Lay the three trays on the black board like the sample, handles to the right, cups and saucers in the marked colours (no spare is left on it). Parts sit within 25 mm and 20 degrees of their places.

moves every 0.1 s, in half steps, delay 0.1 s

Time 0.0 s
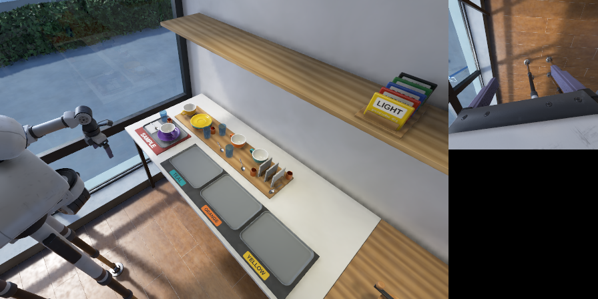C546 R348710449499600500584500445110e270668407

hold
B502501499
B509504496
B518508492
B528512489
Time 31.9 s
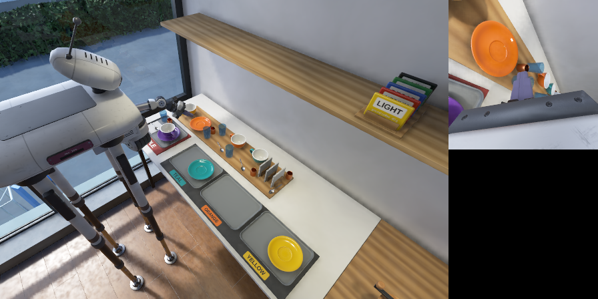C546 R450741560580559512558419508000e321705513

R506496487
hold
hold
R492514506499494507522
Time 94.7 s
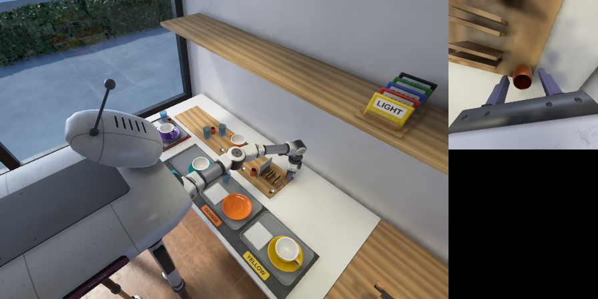C546 R598770458499600502534499594053e513699429

hold
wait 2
R500500500500500500479
hold
hold
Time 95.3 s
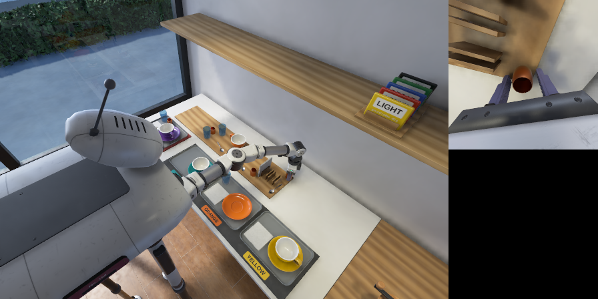C546 R598771458499600502534499594052e513700429

hold
hold
hold
R498488493500502500494
R493468481500506500500
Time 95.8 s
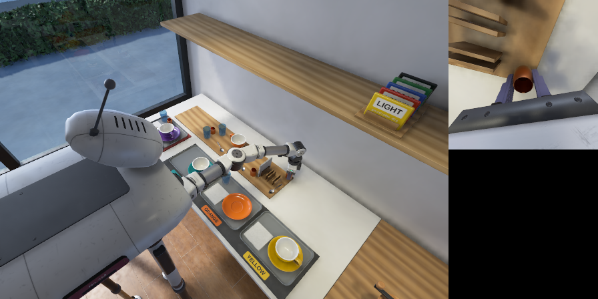C546 R598771458499600502534499594037e513699429

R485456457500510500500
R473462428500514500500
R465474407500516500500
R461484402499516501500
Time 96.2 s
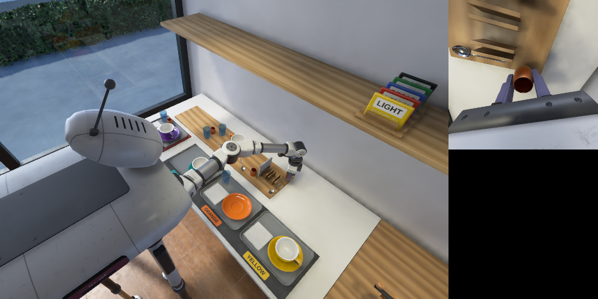C546 R594763446500600502542498591037e503692438

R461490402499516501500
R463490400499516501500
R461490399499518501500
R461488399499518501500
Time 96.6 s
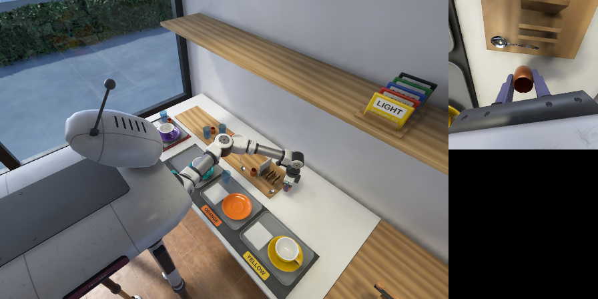C546 R586761425499600502552498585037e498687442

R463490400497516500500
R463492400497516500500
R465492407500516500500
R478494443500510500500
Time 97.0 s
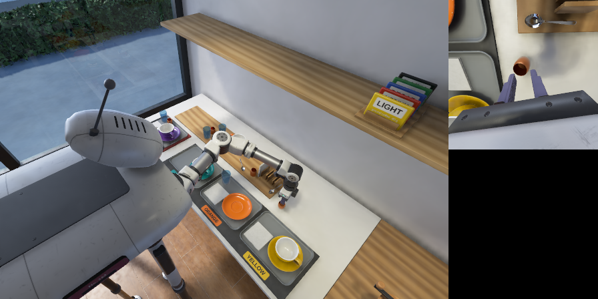C546 R579759406500600501561499579031e497685442

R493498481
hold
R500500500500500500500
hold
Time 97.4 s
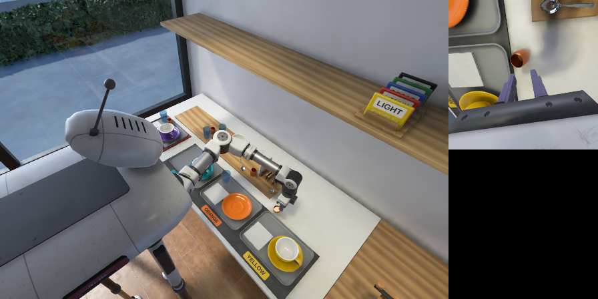C546 R576759399500600502565499576031e498684441

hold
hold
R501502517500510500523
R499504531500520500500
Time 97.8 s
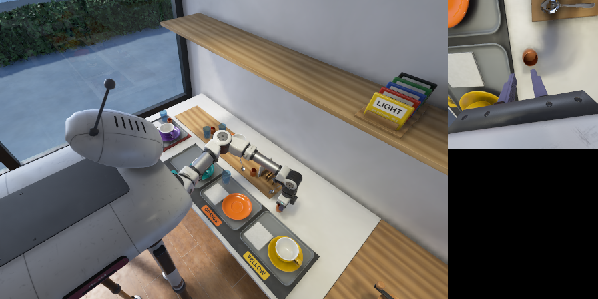C546 R576758399500600502565498576031e498684441

R498506536499522501500
R499504531499518501500
R500502518500510500500
hold
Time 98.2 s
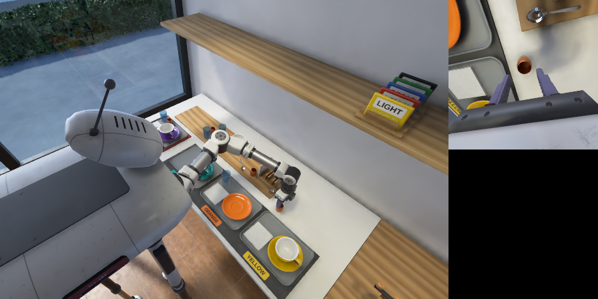C546 R576759406500600501576500565054e495685443

hold
hold
hold
R500522500
R499546501
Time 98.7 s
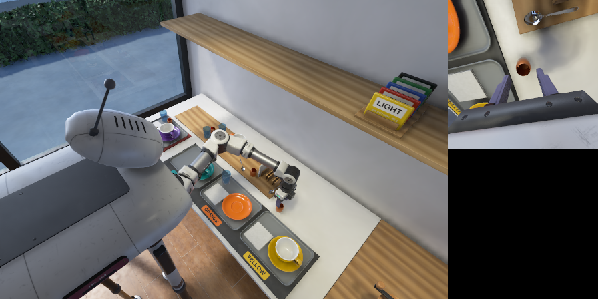C546 R576760406500600501576499565054e495686443

R500556500
R500554500
R500544500
R500532500
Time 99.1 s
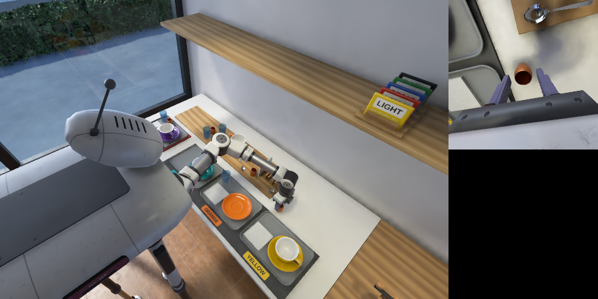C546 R575771406500600501576499565054e496692443

R500516500
hold
hold
R500500500
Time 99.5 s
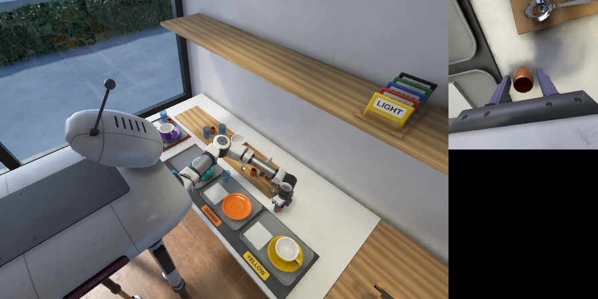C546 R575774406500600501576499565054e496693443

R500500500500500500478
hold
hold
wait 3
R500496497
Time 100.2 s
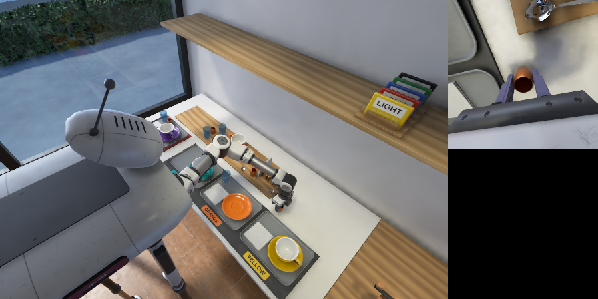C546 R575774406500600501576499565036e496693443

R498472485
R492448466500500500495
R484442440
R476450415
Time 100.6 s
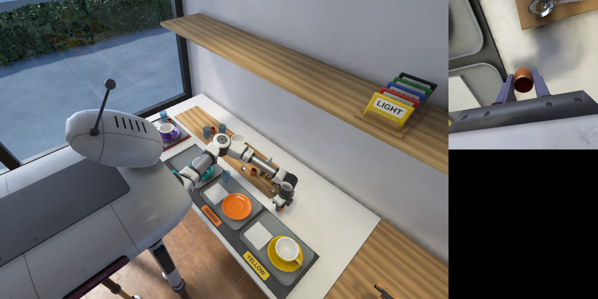C546 R574767401500600502576499565036e497688443

R474468405500502500500
R475488408
R482520430
R489548458
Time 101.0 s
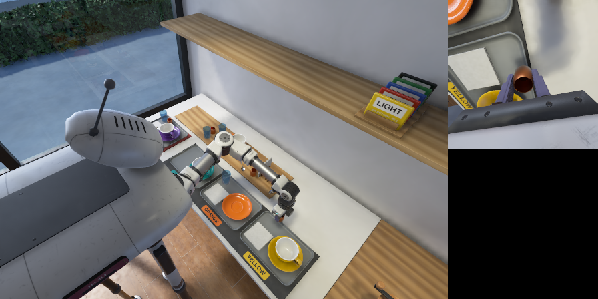C546 R569762381501600502577499564036e502685438

R496552480
R498536493
R500518500
hold
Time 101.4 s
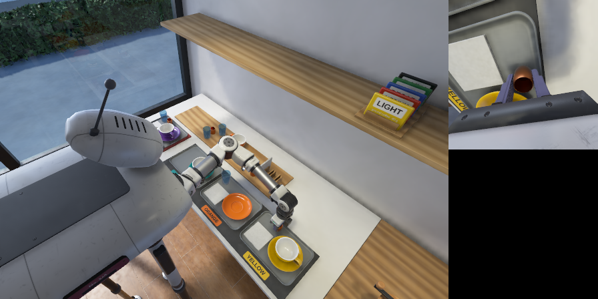C546 R568771378500600501577499564036e504689437

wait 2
R500500500500500500540
R500500500500500500540
R500500500500500500540
R500500500500500500540
R500500500500500500540
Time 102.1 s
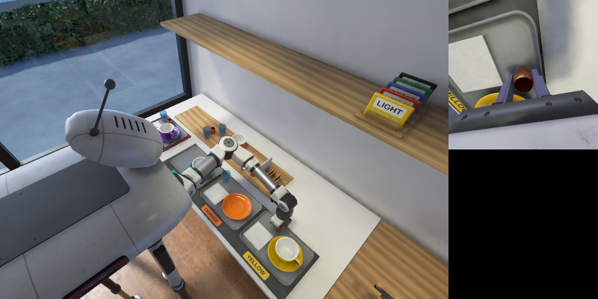C546 R568771378500600501577499564040e504690437

R500500500500500500540
R500500500500500500540
R500500500500500500534
hold
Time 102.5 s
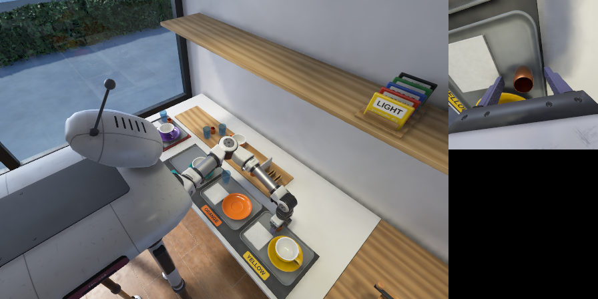C546 R568771378500600501577499564098e504690437

hold
R499490510503500503500
R499474528507500507500
R500464554515500513500
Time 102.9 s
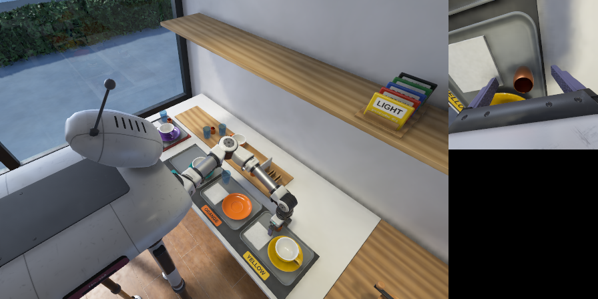C546 R568770379499600503577499564110e504687437

R501466584522500517500
R502470600525500520500
R502474609525498523500
R504476607525498523500
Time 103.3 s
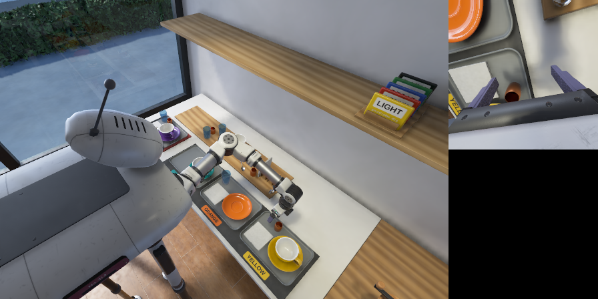C546 R568763398486597519576499565110e504680436

R505478609527500521500
R505480609527500521500
R504480610527500521500
R504480610527500521500
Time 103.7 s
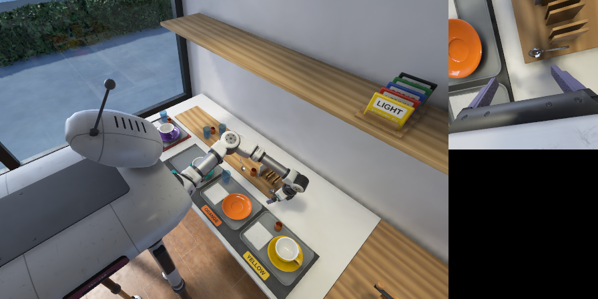C546 R569758422470588536576499565110e507677433

R504480607525500523500
R504480607525500523500
R505482603525500520500
R503484591522500517500
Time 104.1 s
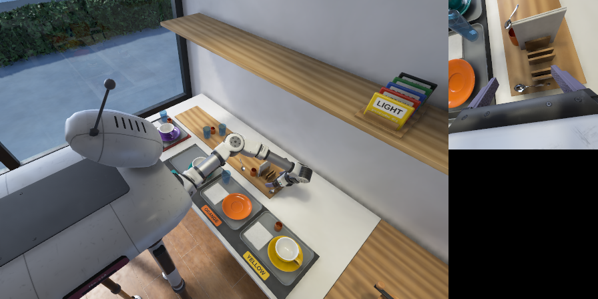C546 R569753445456574551576500565110e512678429

R503488572519502514500
R501492547513502509500
R501496520
hold
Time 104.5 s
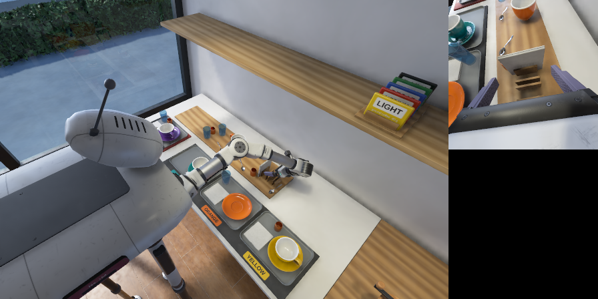C546 R570750458450563559576499565110e514681426

hold
hold
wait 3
R501502501
hold
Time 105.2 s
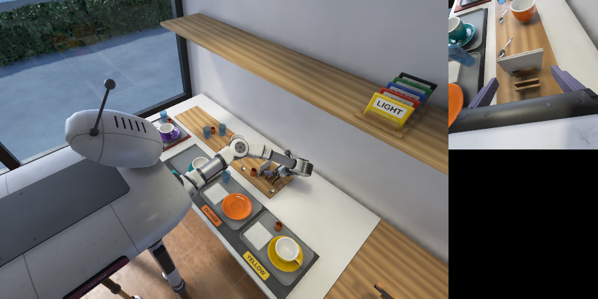C546 R570750459450563560576499565110e514681426

hold
hold
R489518512
R477534525
R471540533
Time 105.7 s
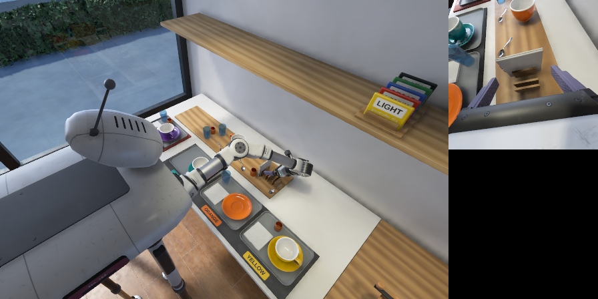C546 R569753461450563560576499565110e513682428

R473534530
R480526522
R487516515
R493508507
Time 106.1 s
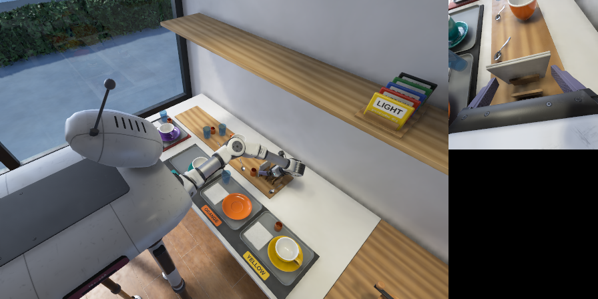C546 R564759466450563560576499565110e511684431

hold
hold
R500500500499500501483
hold
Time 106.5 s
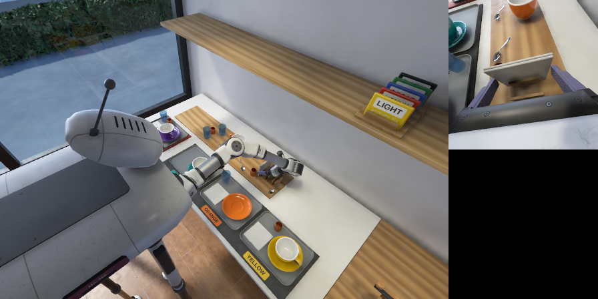C546 R563760467450563559576499565110e510684432

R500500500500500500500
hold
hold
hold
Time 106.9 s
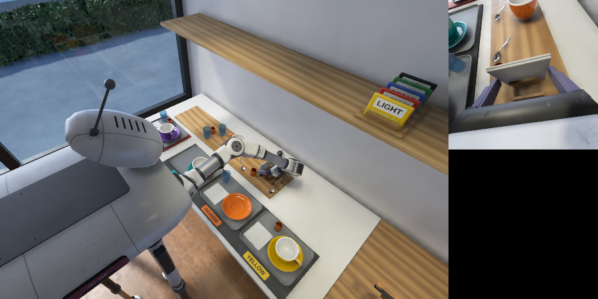C546 R563760467450563559576499565097e510684432

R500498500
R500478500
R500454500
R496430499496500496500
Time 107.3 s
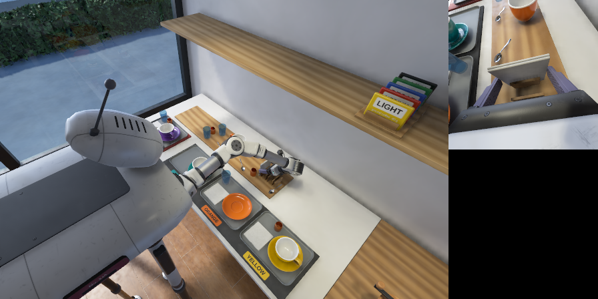C546 R563755467450563559576499565095e509681432

R489420498490500491500
R464428498482500484500
R439448494476500479500
R423470493470500476500
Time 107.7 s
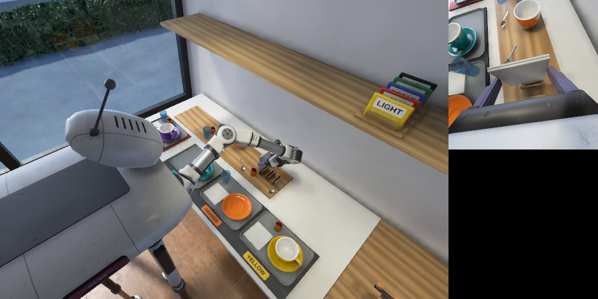C546 R555741466458575551576499565094e495667439

R417484491470500476500
R414494491470498476500e363490552
R414498491470498476500e356516551
R413502493469500475500
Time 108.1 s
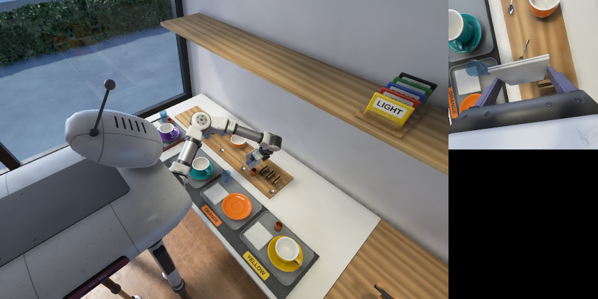C546 R537739464473591533576499565094e465663450

R413504493470500476500
R413506490470500476500
R414506491470500476500
R414506491470498476500
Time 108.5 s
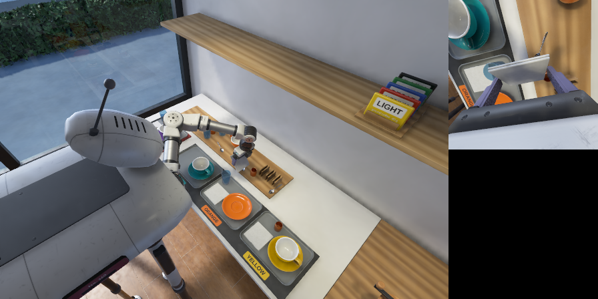C546 R521740462488598514576500564094e442665452

R414504491470498476500
R414504491470500476500
R414504491470500476500
R414504491469500478500
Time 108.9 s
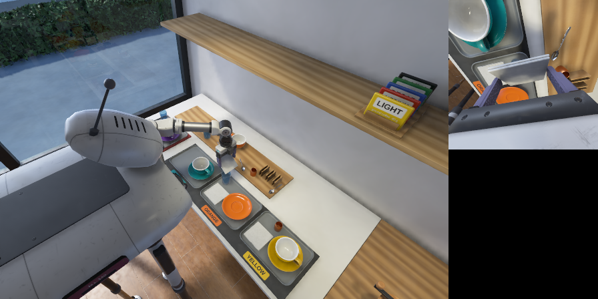C546 R502741460507599492576500565094e413673448

R414502491469500478500
R414502491470500476500
R413504493472500475500
R413506493472500478500
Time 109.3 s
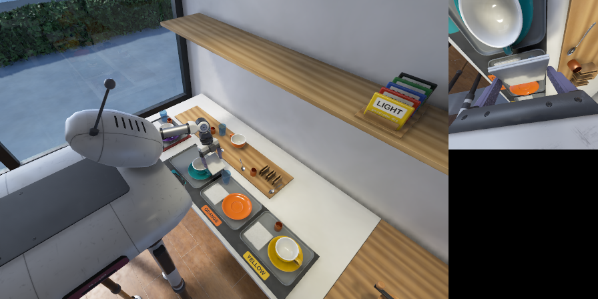C546 R481741457527591468576501565094e386689433

R416510492472500478500
R430516494475500480500e459540453
R447522496479500484500e471528464
R470514498487500491500e488512484
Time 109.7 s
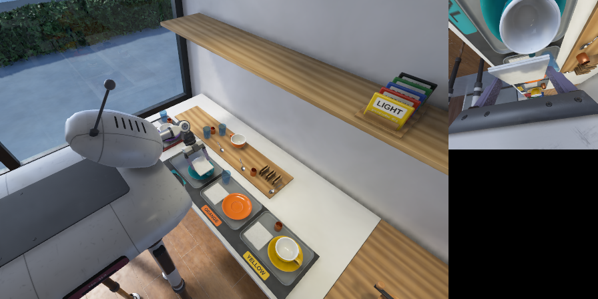C546 R466745455540579452576501565094e376699422

Re495506493
hold
hold
R500502500
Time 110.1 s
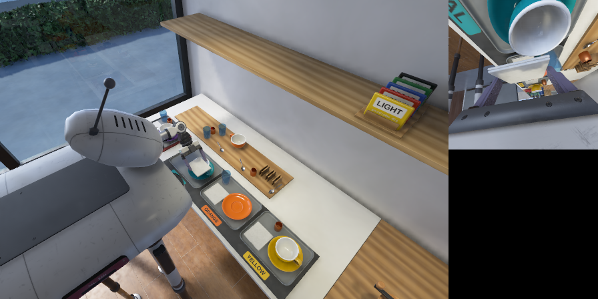C546 R465745455541577451576501565094e376700421

B500504500
B500510500
B500517500
B500524500
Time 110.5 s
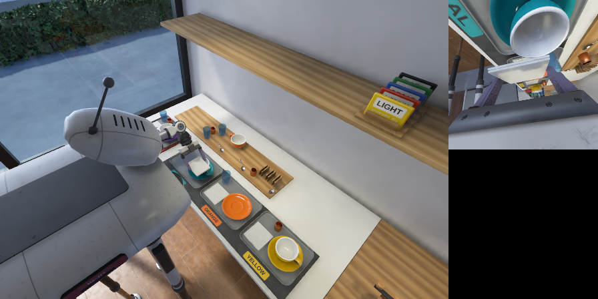C546 R463745457541577451576502565094e374700423

B500530500
B500535500
B500538500
B500539500
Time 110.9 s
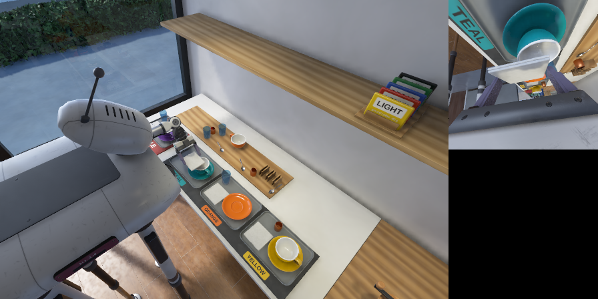C546 R455745467541577451576502565094e366700432

B501539500
B501538500
B500536500
B500533500
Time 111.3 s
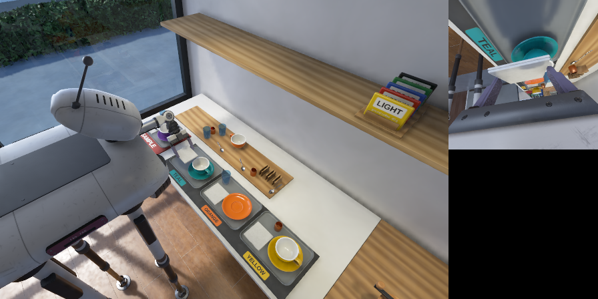C546 R444745481541577451576502565094e356700445

B500528500
B500522499
B500515499
B500508500
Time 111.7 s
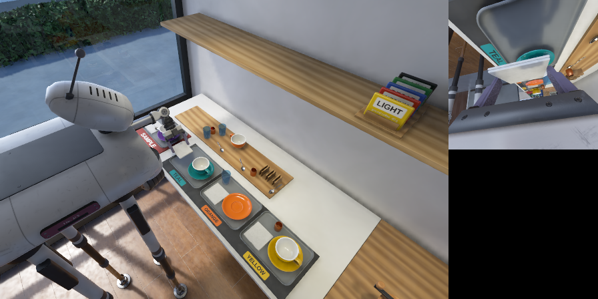C546 R436745490541577450576502565094e347700456

hold
hold
hold
hold
